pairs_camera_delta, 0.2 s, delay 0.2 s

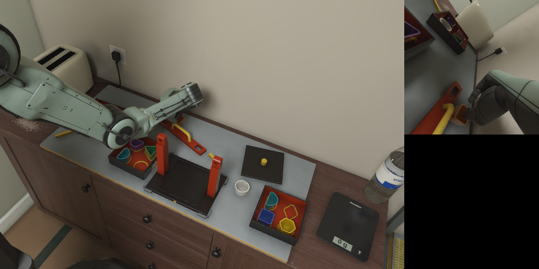R -112 -91 1368, 13 43 89, -76 -54 37, 5, tips 20 39 149, 21 75 150, 8 52 89, -13 48 80. Base. Camera 1798, 7 -69 -72

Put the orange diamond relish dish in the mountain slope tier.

position x=-1 y=+13 z=+12 grip=-5 thumb thumb_x=+0 thumb_y=+8 thumb_z=+0 index index_x=+0 index_y=-7 index_z=+0 middle middle_x=+0 middle_y=+0 middle_z=+0 ring ring_x=+0 ring_y=+0 ring_z=-1 | base forward=+0 left=+0 turn_left=+0.0
